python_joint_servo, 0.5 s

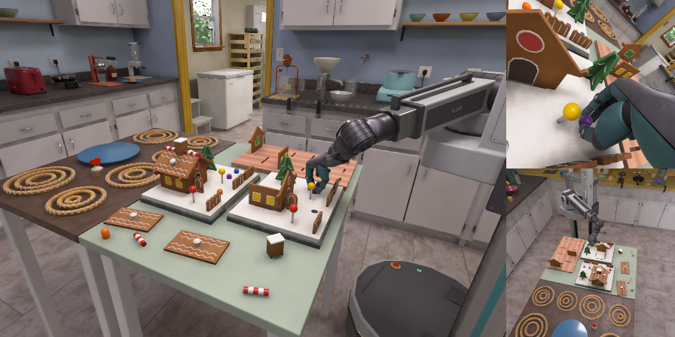R joints -72 81 47 -38 -79 89, 317 490 25, 0 -1 -100, 98 -18 0, 11, tips 15 34 122, 24 60 122, 6 60 123, -8 28 65, -17 31 57. Torso joints 687. Base. Camera -118 1189 452, 65 -64 -41, -69 -72 1
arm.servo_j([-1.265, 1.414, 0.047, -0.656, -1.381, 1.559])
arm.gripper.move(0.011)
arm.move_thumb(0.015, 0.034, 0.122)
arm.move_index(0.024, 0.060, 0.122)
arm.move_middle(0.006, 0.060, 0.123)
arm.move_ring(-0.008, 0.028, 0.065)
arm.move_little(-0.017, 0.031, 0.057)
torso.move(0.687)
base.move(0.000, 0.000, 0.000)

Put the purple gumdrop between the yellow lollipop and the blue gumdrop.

arm.servo_j([-1.268, 1.411, 0.047, -0.666, -1.382, 1.566])
arm.gripper.move(0.015)
arm.move_thumb(0.015, 0.031, 0.122)
arm.move_index(0.024, 0.062, 0.122)
arm.move_middle(0.006, 0.062, 0.123)
arm.move_ring(-0.008, 0.028, 0.064)
arm.move_little(-0.017, 0.030, 0.057)
